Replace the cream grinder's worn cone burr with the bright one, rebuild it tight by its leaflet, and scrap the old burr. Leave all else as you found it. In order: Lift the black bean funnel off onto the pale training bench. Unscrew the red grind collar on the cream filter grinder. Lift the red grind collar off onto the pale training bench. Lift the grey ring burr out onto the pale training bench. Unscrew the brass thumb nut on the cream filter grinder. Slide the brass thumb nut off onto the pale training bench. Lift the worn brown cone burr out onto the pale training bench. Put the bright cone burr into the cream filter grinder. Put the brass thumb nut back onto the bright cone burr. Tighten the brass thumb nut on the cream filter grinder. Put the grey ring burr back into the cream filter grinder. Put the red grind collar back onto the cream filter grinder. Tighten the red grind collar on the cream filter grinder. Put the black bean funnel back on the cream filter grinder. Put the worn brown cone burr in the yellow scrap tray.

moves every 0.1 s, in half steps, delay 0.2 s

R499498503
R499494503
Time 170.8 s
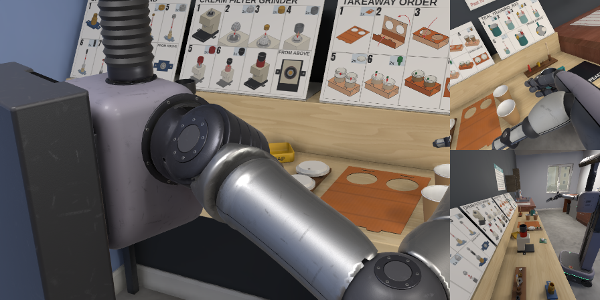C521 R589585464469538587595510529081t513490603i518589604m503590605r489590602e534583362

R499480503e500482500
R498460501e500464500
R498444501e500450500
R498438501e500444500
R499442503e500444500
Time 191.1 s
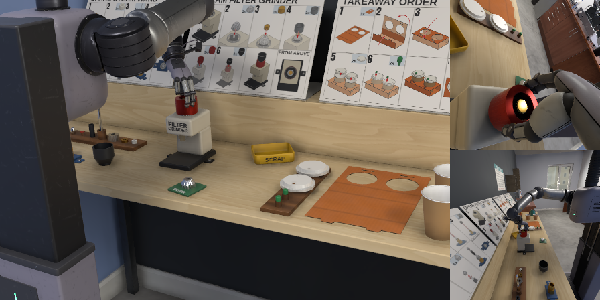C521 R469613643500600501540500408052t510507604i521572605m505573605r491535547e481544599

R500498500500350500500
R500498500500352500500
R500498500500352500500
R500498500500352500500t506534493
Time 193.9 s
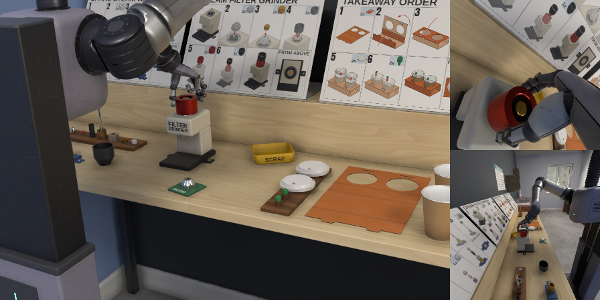C521 R470613643499600500592501538069t513498604i520580605m505580605r491534555e491527587

R495498498499654498500
R495498498499654498500
R495498498500654500500
R495498498500656500500
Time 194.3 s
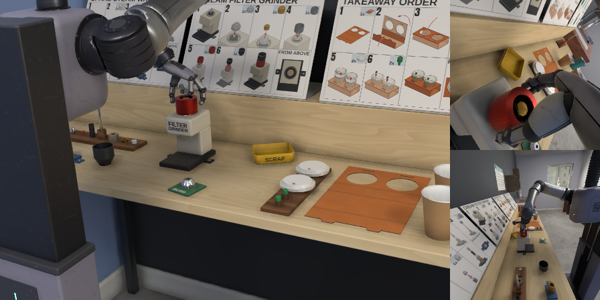C521 R469613643500600500590500457069t513498604i520580605m505580605r491534555e483535596

R497498497500656500500
R497498499498656501500
R499498498498654501500
R499498498500654500500
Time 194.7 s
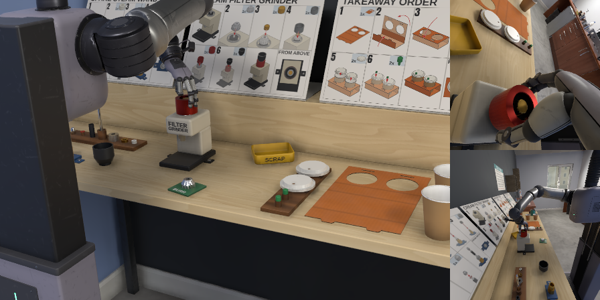C521 R469613643500600501529501404069t513498604i520580605m505580605r491534555e481543599

R499498498500654500500
R499498498500656500500
R499498498498656501500e589498434
R499498498498656501500e597496418
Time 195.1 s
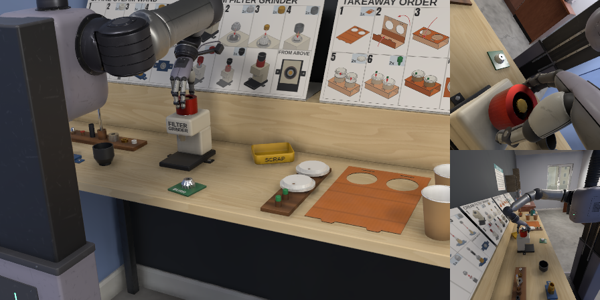C521 R469613643500600501458501409069t513498604i520580605m505580605r491534555e486547597

R499496498499656503500
R497496499501654502500t500506500i500496500m500496500e592488396
R497494499501634502500i500495500m500495500
R496494500501606502500t500506500m500495500
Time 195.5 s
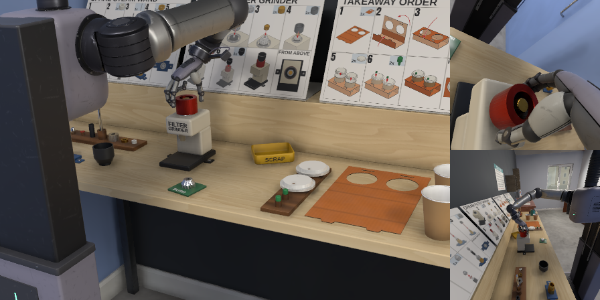C521 R469613643501600500405501470069t513498604i520580605m505580605r491534555e500546586

R496496500501568502500t500506500i500495500m500495500
Rt500506500i500495500m500495500
Rt500505500i500495500m500495500
R497498499503504501500t501507500i499498500m500497500
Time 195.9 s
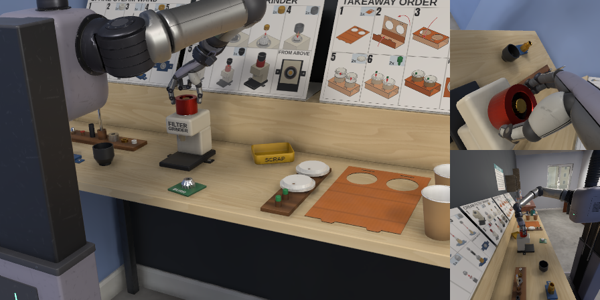C521 R469613643500600499403500526056t512506604i520574605m505574605r491534555e510543573

Rt501520499i499492500m500492499r500500498
Rt503532494i498485499m500486497
Rt503534493i498483499m500484497r500500497
Rt503534492i498482498m500482496
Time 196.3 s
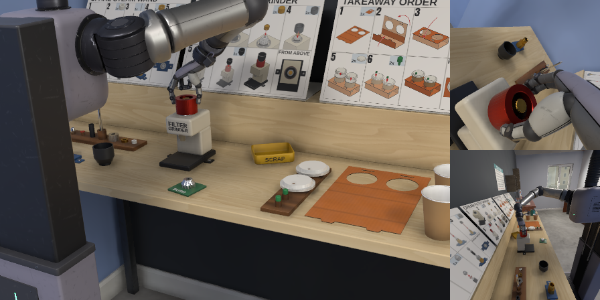C521 R469613643500600500404500528053t512507604i520574605m505573605r491534554e510543572

Rr500500498
Rr500500498
R496498500r500500498
hold
Rt504534491r500501498
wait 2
R496498500500484500500r500501498
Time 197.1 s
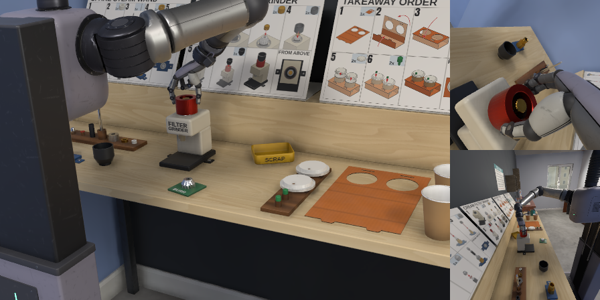C521 R469613643500600500404500528052t512508605i520573605m505572605r491535549e510542572

R496498500499464498500
R496498500499424498500
R495498498499388498500
R495498498500362500500
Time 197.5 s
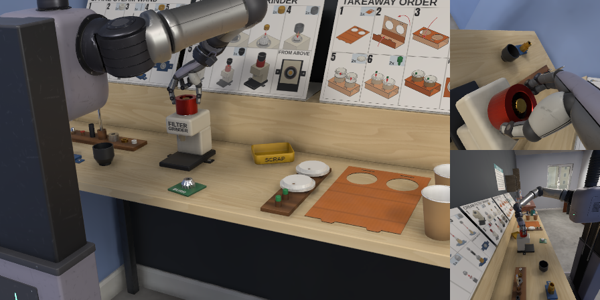C521 R469613643500600500402500518052t514508604i520573605m505572605r491535547e510543573

R495498498498350501500
R495498498498346501500
R497498497498344501500
R497498497498344501500t501534492r500501500
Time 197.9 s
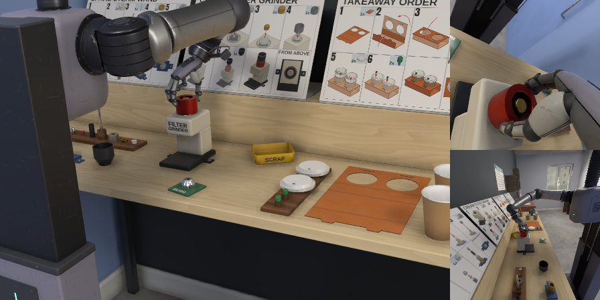C521 R469613643501600501414501450052t514508604i520573605m504572605r491536547e501548586

R497498497497344499500
R497498499499344498500e433468536
R499498498499344498500e443444523
R499498498499342498500
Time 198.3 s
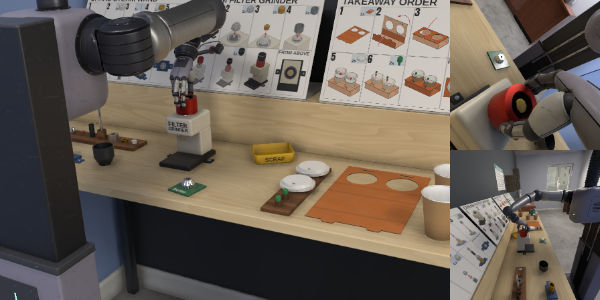C521 R469613643499600501479501402052t514508605i520573605m504572605r491536547e488550597

R500498500498342496500
R500498500499342498500
R500498500499344498500t500534492
R500498500499344498500
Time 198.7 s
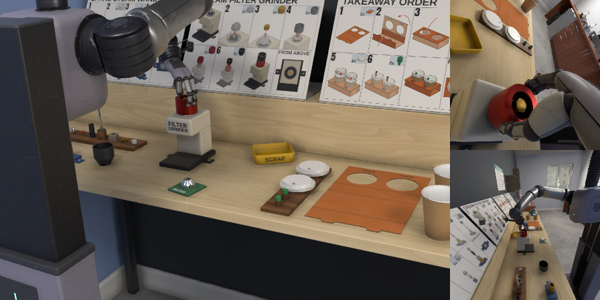C521 R469612643500600500567500425052t514508604i520573605m504572605r491536547e481539598

R500498500499344498500
R500498500499344498500
R500498500500344500500
R498498501500344500500
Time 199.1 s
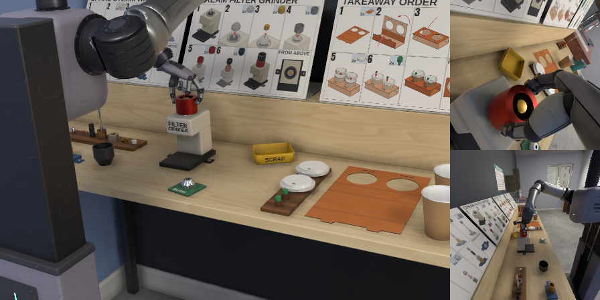C521 R469612643500600500600500499052t511508604i520572605m504572605r491536547e486530592

R498498501500342500500
R498498501500342500500
R498498501500346500500t503527495i499488499m500488498
R498498501500362500500t501509500i500496500m500496500
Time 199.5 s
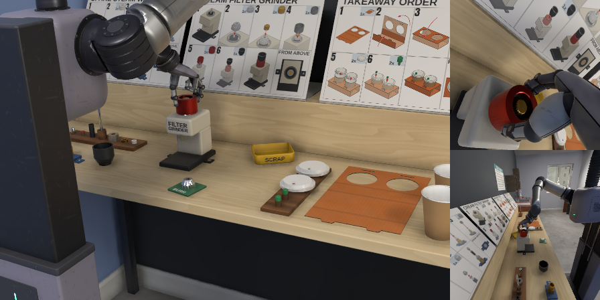C521 R469612642500600500567500574052t511507604i520572605m504572605r491536547e496525581

R498498501502384499500t500499500i500501500m500501500
R498498501502422499500t500498500i500502500m500502500
Rt500498500i500503500m500503500
Rt499497500i500504500m500504500
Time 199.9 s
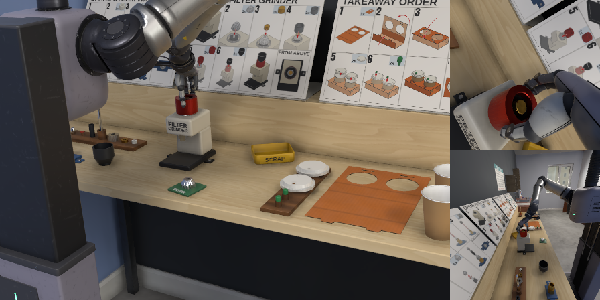C521 R469612643500600499512501599056t511505604i520573605m504573605r491536547e502523572

R498498501500494500500t500490499i500508500m501509500r500499504
Rt501493500i500505500m501506500r500498505
Rt501496500i500502500m501502500r500498506
Rt501501500r500499504
